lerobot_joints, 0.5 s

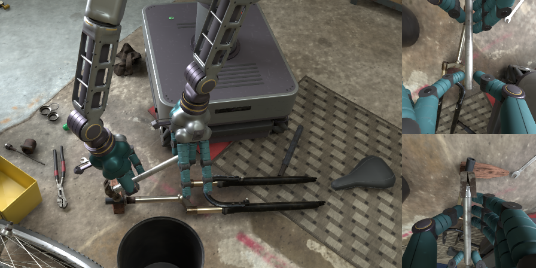R joints 35 111 -31 37 42 41 112, 518 -398 154, -7 32 -94, -98 -18 1, 14, tips 0 -28 231, 37 16 234, 0 15 235, -37 15 234. L joints -23 116 -6 62 134 -8 -99, 494 -231 221, 3 -15 -99, -99 -16 0, 21, tips 0 26 232, 37 -163 207, 0 -23 234, -37 -164 207. Torso joints 17. Camera 1372 -420 1402, -62 18 -76, 20 98 7
{"right_j1.pos": 34.8, "right_j2.pos": 110.9, "right_j3.pos": -30.6, "right_j4.pos": 36.8, "right_j5.pos": 41.8, "right_j6.pos": 40.5, "right_j7.pos": 111.8, "right_grip.pos": 7, "right_thumb_x.pos": 0.0, "right_thumb_y.pos": -27.5, "right_thumb_z.pos": 231.3, "right_index_x.pos": 36.8, "right_index_y.pos": 16.3, "right_index_z.pos": 234.2, "right_middle_x.pos": 0.0, "right_middle_y.pos": 15.1, "right_middle_z.pos": 234.9, "right_ring_x.pos": -36.8, "right_ring_y.pos": 14.9, "right_ring_z.pos": 233.8, "left_j1.pos": -23.4, "left_j2.pos": 115.8, "left_j3.pos": -6.0, "left_j4.pos": 61.9, "left_j5.pos": 133.9, "left_j6.pos": -7.7, "left_j7.pos": -99.1, "left_grip.pos": 10, "left_thumb_x.pos": 0.0, "left_thumb_y.pos": 25.9, "left_thumb_z.pos": 231.5, "left_index_x.pos": 36.8, "left_index_y.pos": -163.5, "left_index_z.pos": 207.1, "left_middle_x.pos": 0.0, "left_middle_y.pos": -23.4, "left_middle_z.pos": 234.2, "left_ring_x.pos": -36.8, "left_ring_y.pos": -164.2, "left_ring_z.pos": 206.7, "t1.pos": 17.3}

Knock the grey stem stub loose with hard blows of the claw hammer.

{"right_j1.pos": 34.6, "right_j2.pos": 110.6, "right_j3.pos": -30.4, "right_j4.pos": 37.4, "right_j5.pos": 41.9, "right_j6.pos": 40.1, "right_j7.pos": 111.6, "right_grip.pos": 0, "right_thumb_x.pos": 0.0, "right_thumb_y.pos": -9.6, "right_thumb_z.pos": 224.3, "right_index_x.pos": 36.9, "right_index_y.pos": 7.3, "right_index_z.pos": 230.7, "right_middle_x.pos": 0.0, "right_middle_y.pos": 3.2, "right_middle_z.pos": 230.0, "right_ring_x.pos": -36.9, "right_ring_y.pos": 6.9, "right_ring_z.pos": 230.9, "left_j1.pos": -23.3, "left_j2.pos": 115.8, "left_j3.pos": -6.0, "left_j4.pos": 61.9, "left_j5.pos": 133.9, "left_j6.pos": -7.7, "left_j7.pos": -99.2, "left_grip.pos": 0, "left_thumb_x.pos": 0.0, "left_thumb_y.pos": 7.3, "left_thumb_z.pos": 224.4, "left_index_x.pos": 36.9, "left_index_y.pos": -152.8, "left_index_z.pos": 215.6, "left_middle_x.pos": 0.0, "left_middle_y.pos": 5.3, "left_middle_z.pos": 222.8, "left_ring_x.pos": -36.9, "left_ring_y.pos": -153.1, "left_ring_z.pos": 215.7, "t1.pos": 17.4}
